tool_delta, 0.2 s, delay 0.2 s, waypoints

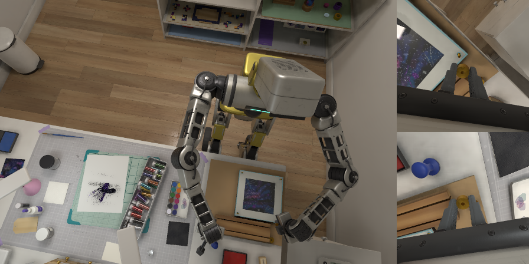R 62 1080 -109, 0 100 0, -96 0 27, 23. L 383 1077 -101, 0 100 -1, 34 -1 -94, 23. Base. Camera 1145, 1 95 30, 100 -1 0

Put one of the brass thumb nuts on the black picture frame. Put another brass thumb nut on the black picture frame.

R447438495500500500477 L553414498501500442477 B500500500
